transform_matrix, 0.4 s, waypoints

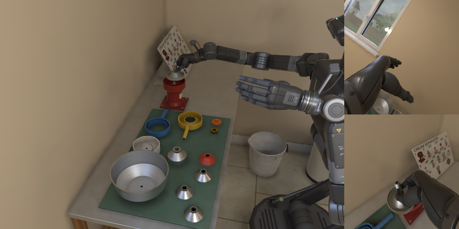R 698 -427 249, 66 31 -69, 42 -91 -1, 5, tips 18 32 124, 16 59 125, 6 45 63, -10 43 56, -22 42 51. L 417 309 600, 66 -75 -10, -72 -59 -36, 96, tips 15 12 123, 21 -106 124, 4 -106 125, -13 -107 122, -28 -104 102. Base. Camera 586 1118 1064, 7 -81 -59, -100 -7 -3
right matrix: 0.628 0.418 0.657 0.698 0.281 -0.909 0.309 -0.427 0.726 -0.010 -0.688 0.249; gripper: 0.005; thumb: 0.018 0.032 0.124; index: 0.016 0.059 0.125; middle: 0.006 0.045 0.063; ring: -0.010 0.043 0.056; little: -0.022 0.042 0.051
left matrix: -0.211 -0.724 0.657 0.417 -0.312 -0.587 -0.747 0.309 0.926 -0.363 -0.102 0.600; gripper: 0.096; thumb: 0.015 0.012 0.123; index: 0.021 -0.106 0.124; middle: 0.004 -0.106 0.125; ring: -0.013 -0.107 0.122; little: -0.028 -0.104 0.102
base: 0.000 0.000 0.000

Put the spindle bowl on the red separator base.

right matrix: 0.644 0.347 0.682 0.716 0.239 -0.938 0.251 -0.472 0.727 0.001 -0.687 0.212; gripper: 0.000; thumb: 0.019 0.055 0.116; index: 0.019 0.039 0.117; ring: -0.011 0.042 0.056
left matrix: -0.209 -0.724 0.658 0.417 -0.313 -0.588 -0.746 0.309 0.926 -0.362 -0.104 0.600
